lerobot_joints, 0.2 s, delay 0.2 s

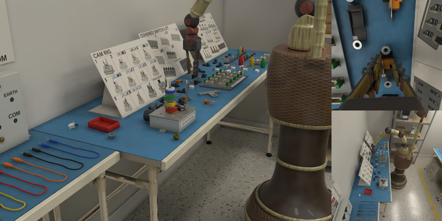R joints 8 33 36 78 0 34 -93, 632 -80 38, -2 0 -100, 100 -8 -2, 24. Torso joints 281. Base. Camera -128 1924 615, 39 -85 -35, -91 -41 -2
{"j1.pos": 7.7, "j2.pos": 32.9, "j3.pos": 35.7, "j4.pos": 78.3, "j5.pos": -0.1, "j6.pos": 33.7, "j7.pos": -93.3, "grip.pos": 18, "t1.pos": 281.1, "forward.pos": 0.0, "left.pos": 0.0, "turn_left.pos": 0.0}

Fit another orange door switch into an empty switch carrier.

{"j1.pos": 7.7, "j2.pos": 32.9, "j3.pos": 36.0, "j4.pos": 78.5, "j5.pos": 0.3, "j6.pos": 32.7, "j7.pos": -93.6, "grip.pos": 26, "t1.pos": 281.1, "forward.pos": 0.0, "left.pos": -0.1, "turn_left.pos": 0.0}
